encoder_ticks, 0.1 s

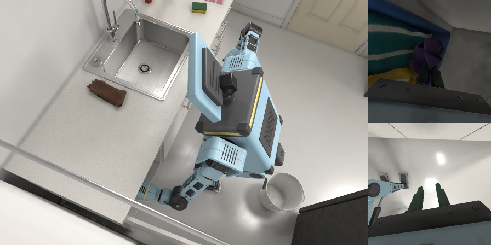R joints -1 91 -38 129 25 -41 61, 171 -414 548, 2 1 -100, 17 -98 0, 30. L joints 52 31 -6 77 39 -42 81, 666 433 625, 78 -6 -62, 62 -5 78, 9. Torso joints 294. Base. Camera 199 672 2173, 7 -43 -90, -95 -31 7
2035,3080,1621,3519,2333,1581,2746,30,2634,2403,1978,2923,2489,1573,2964,9,294,0,0,2048

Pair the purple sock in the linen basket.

2035,3080,1621,3519,2333,1580,2745,30,2633,2415,1965,2929,2472,1476,2993,5,294,0,0,2048
